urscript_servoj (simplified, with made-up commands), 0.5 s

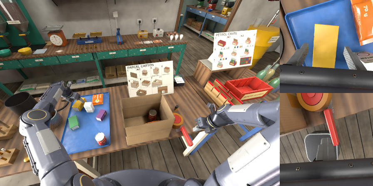R joints 1 16 -32 119 15 38 -43, 373 -325 973, 17 26 -95, 0 -97 -26, 0. L joints 41 69 42 34 -50 63 -28, 662 506 892, 29 -6 -96, -16 -99 1, 79. Torso joints 577. Base. Head 0 45. Camera 55 1 1593, 71 0 -71, 0 -100 0
right: servoj([0.0253, 0.2810, -0.5535, 2.0694, 0.2701, 0.6577, -0.7573])
right: rq_move(255)
left: servoj([0.7089, 1.2114, 0.7352, 0.5908, -0.8688, 1.1049, -0.4827])
left: rq_move(73)
set_torso([0.577])
set_base([0.000, 0.000, 0.0000])
set_head([0.0003, 0.7848])

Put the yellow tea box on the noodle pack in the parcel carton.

left: servoj([0.7080, 1.2740, 0.7181, 0.5527, -0.8675, 1.0645, -0.4979])
set_base([0.000, 0.000, 0.0002])
